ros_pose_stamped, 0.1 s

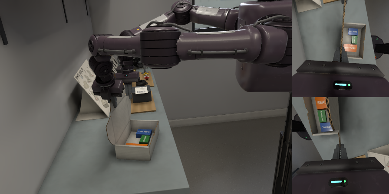R 616 -170 1037, -2 17 -99, 100 1 -2, 2. L 616 40 1091, 5 -42 -90, -100 0 -6, 2. Base. Camera 267 874 1476, 23 -90 -38, -97 -21 -8
right_pose: {position: {x: 0.6159, y: -0.1703, z: 1.0374}, orientation: {x: -0.703, y: -0.706, z: -0.053, w: 0.067}}
right_gripper: {position: 0.0018}
left_pose: {position: {x: 0.6160, y: 0.0402, z: 1.0911}, orientation: {x: 0.684, y: -0.696, z: 0.173, w: 0.134}}
left_gripper: {position: 0.0023}
base: {forward: 0.0000, left: 0.0000, turn_left: 0.000}

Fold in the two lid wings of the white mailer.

right_pose: {position: {x: 0.6152, y: -0.1694, z: 1.0378}, orientation: {x: -0.704, y: -0.705, z: -0.053, w: 0.067}}
right_gripper: {position: 0.0000}
left_pose: {position: {x: 0.6112, y: 0.0419, z: 1.0902}, orientation: {x: 0.668, y: -0.704, z: 0.227, w: 0.079}}
left_gripper: {position: 0.0000}
base: {forward: 0.0000, left: -0.0001, turn_left: 0.000}
